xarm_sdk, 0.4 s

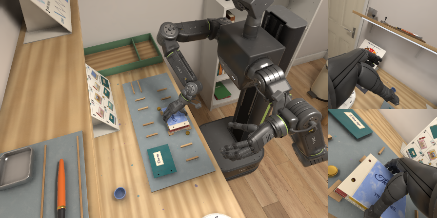R 432 69 42, 2 -1 -100, 100 2 2, 81, tips 13 -18 99, 18 97 99, 3 97 102, -10 97 98, -23 87 86. L 397 456 410, 72 -56 -41, -64 -76 -8, 81, tips 13 10 103, 18 -89 104, 3 -90 105, -11 -90 102, -24 -88 86. Base. Camera 631 736 946, -13 -63 -76, -95 29 -7
right.set_servo_cartesian([432.0, 69.1, 41.7, 179.1, 0.9, 91.4])
right.set_gripper_position(850)
right.move_thumb(13.4, -17.9, 99.0)
right.move_index(17.6, 97.0, 99.5)
right.move_middle(3.3, 96.8, 101.6)
right.move_ring(-10.2, 96.8, 98.1)
right.move_little(-23.1, 87.1, 86.2)
left.set_servo_cartesian([396.9, 455.6, 409.9, -168.9, -65.1, -50.1])
left.set_gripper_position(850)
left.move_thumb(12.7, 10.3, 103.3)
left.move_index(17.7, -89.0, 104.3)
left.move_middle(3.3, -89.5, 105.3)
left.move_ring(-10.5, -90.1, 102.1)
left.move_little(-23.7, -87.9, 85.7)
base.move(0.0, 0.0, 0.0)

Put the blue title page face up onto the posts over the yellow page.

right.set_servo_cartesian([431.9, 69.2, 38.1, 179.0, 0.9, 91.4])
right.move_thumb(11.4, -15.9, 100.0)
right.move_index(17.6, 94.0, 101.5)
right.move_middle(3.3, 95.2, 101.8)
right.move_ring(-10.0, 96.3, 98.3)
right.move_little(-23.4, 87.9, 85.0)
left.set_servo_cartesian([396.7, 455.1, 410.1, -169.0, -65.2, -50.0])
left.move_thumb(12.6, 10.3, 103.3)
left.move_ring(-10.6, -90.1, 102.1)
